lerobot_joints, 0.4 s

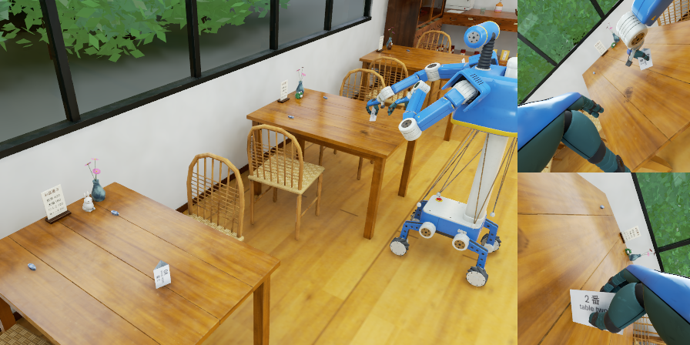R joints 69 35 -87 69 -144 62 -118, 707 -187 81, 1 -38 -92, 100 0 1, 25, tips 15 25 125, 21 62 125, 4 67 125. L joints 34 39 -42 140 24 -109 67, 431 95 224, 0 0 -100, -100 0 0, 96, tips 15 12 123, 21 -106 124, 4 -106 125. Torso joints 595. Base. Camera -334 2625 1235, 51 -70 -49, -81 -59 0
{"right_j1.pos": 68.8, "right_j2.pos": 35.5, "right_j3.pos": -87.2, "right_j4.pos": 68.6, "right_j5.pos": -143.6, "right_j6.pos": 62.4, "right_j7.pos": -117.8, "right_grip.pos": 26, "right_thumb_x.pos": 15.2, "right_thumb_y.pos": 25.4, "right_thumb_z.pos": 124.6, "right_index_x.pos": 21.1, "right_index_y.pos": 62.5, "right_index_z.pos": 125.5, "right_middle_x.pos": 4.4, "right_middle_y.pos": 67.4, "right_middle_z.pos": 125.3, "left_j1.pos": 33.7, "left_j2.pos": 39.4, "left_j3.pos": -42.5, "left_j4.pos": 140.2, "left_j5.pos": 23.6, "left_j6.pos": -109.3, "left_j7.pos": 67.5, "left_grip.pos": 100, "left_thumb_x.pos": 15.2, "left_thumb_y.pos": 12.0, "left_thumb_z.pos": 123.1, "left_index_x.pos": 21.2, "left_index_y.pos": -105.7, "left_index_z.pos": 124.2, "left_middle_x.pos": 4.1, "left_middle_y.pos": -106.2, "left_middle_z.pos": 125.3, "t1.pos": 594.9, "forward.pos": 0.0, "left.pos": 0.0, "turn_left.pos": 0.0}

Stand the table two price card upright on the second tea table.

{"right_j1.pos": 63.3, "right_j2.pos": 48.5, "right_j3.pos": -81.3, "right_j4.pos": 83.3, "right_j5.pos": -139.5, "right_j6.pos": 51.8, "right_j7.pos": -112.1, "right_grip.pos": 10, "right_thumb_x.pos": 15.4, "right_thumb_y.pos": 36.8, "right_thumb_z.pos": 122.3, "right_index_x.pos": 20.7, "right_index_y.pos": 56.6, "right_index_z.pos": 123.7, "right_middle_x.pos": 4.5, "right_middle_y.pos": 63.6, "right_middle_z.pos": 124.6, "left_j1.pos": 33.7, "left_j2.pos": 39.4, "left_j3.pos": -42.5, "left_j4.pos": 140.2, "left_j5.pos": 23.6, "left_j6.pos": -109.3, "left_j7.pos": 67.5, "left_grip.pos": 100, "left_thumb_x.pos": 15.2, "left_thumb_y.pos": 12.0, "left_thumb_z.pos": 123.1, "left_index_x.pos": 21.2, "left_index_y.pos": -105.7, "left_index_z.pos": 124.2, "left_middle_x.pos": 4.1, "left_middle_y.pos": -106.2, "left_middle_z.pos": 125.3, "t1.pos": 594.9, "forward.pos": 0.0, "left.pos": 0.2, "turn_left.pos": 0.0}
